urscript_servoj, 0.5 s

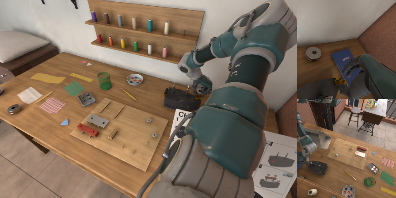R joints 17 112 -68 86 86 -67 132, 144 -712 135, -2 1 -100, -81 -58 1, 25, tips 15 27 124, 24 67 125, 6 67 125, -10 41 66, -21 40 59. Torso joints 734. Base. Head -60 45. Camera 92 -77 658, 36 -61 -71, -86 -51 0
servoj([0.2915, 1.9617, -1.1856, 1.5082, 1.5035, -1.1736, 2.2954])
rq_move(189)
set_thumb([0.015, 0.027, 0.124])
set_index([0.024, 0.067, 0.125])
set_middle([0.006, 0.067, 0.125])
set_ring([-0.010, 0.041, 0.066])
set_little([-0.021, 0.040, 0.059])
set_torso([0.734])
set_base([0.000, 0.000, 0.0000])
set_head([-1.0393, 0.7793])

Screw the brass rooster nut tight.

servoj([0.3252, 2.1138, -1.3365, 1.7095, 1.2428, -0.7846, 2.0603])
rq_move(190)
set_ring([-0.010, 0.040, 0.066])
set_little([-0.021, 0.039, 0.059])
set_base([0.000, 0.000, 0.0002])
